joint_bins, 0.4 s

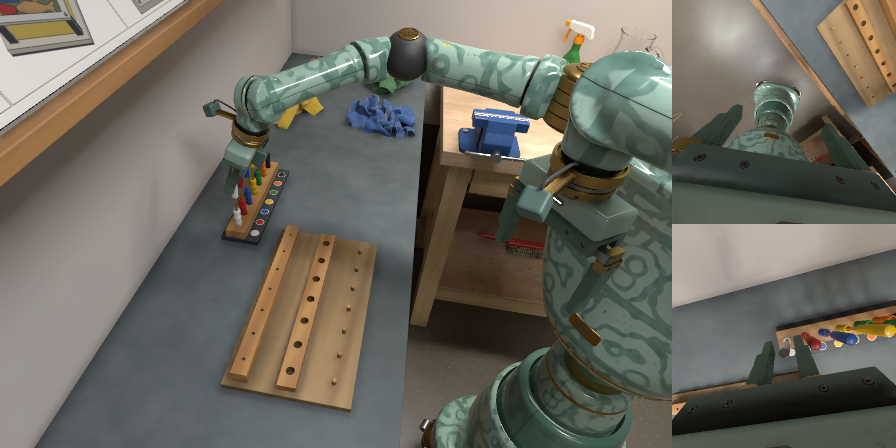R joints 100 57 -106 62 106 -76 64, 593 -540 1008, 28 -19 -94, -57 -82 0, 28. L joints 128 13 -93 104 -92 105 -124, 349 -3 1199, 0 0 -100, 0 -100 0, 110. Torso joints 366. Base. Camera 737 230 1587, -33 -67 -67, -91 41 4

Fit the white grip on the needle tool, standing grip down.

153 158 126 195 123 97 174 64 128 128 128 128 128 128 128 255 128 128 128 128
